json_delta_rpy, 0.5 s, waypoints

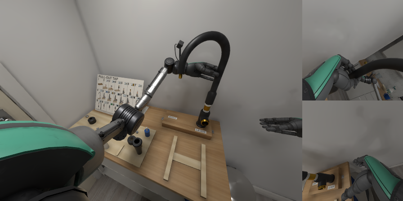R 624 -204 971, -8 86 -50, 91 -15 -40, 96, tips 15 -12 123, 21 106 124, 4 106 125, -13 107 122, -28 104 102. L 635 37 1166, -34 -94 -8, -94 33 10, 20, tips 11 -29 124, 19 -63 125, 4 -65 126, -13 -66 122, -28 -61 109. Base. Head 32 31. Camera 119 48 1341, 67 46 -59, 53 -84 -5

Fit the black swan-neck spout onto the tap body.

{"right": {"position": {"x": -0.3, "y": 0.1, "z": 0.3}, "thumb": {"thumb_x": -0.1, "thumb_y": 0.0, "thumb_z": 0.0}}, "left": {"position": {"x": -0.5, "y": 0.2, "z": -7.0}, "rotation": {"roll": 0.2, "pitch": 0.2, "yaw": 0.0}, "grip": 0.05, "thumb": {"thumb_x": 7.6, "thumb_y": -40.6, "thumb_z": -19.6}, "index": {"index_x": 0.3, "index_y": 20.5, "index_z": -7.9}, "middle": {"middle_x": 0.7, "middle_y": 14.0, "middle_z": -5.6}, "ring": {"ring_x": 1.0, "ring_y": 6.3, "ring_z": -1.5}, "little": {"little_x": 0.1, "little_y": 0.0, "little_z": 0.0}}, "base": {"forward": 0.0, "left": 0.1, "turn_left": 0.0}}
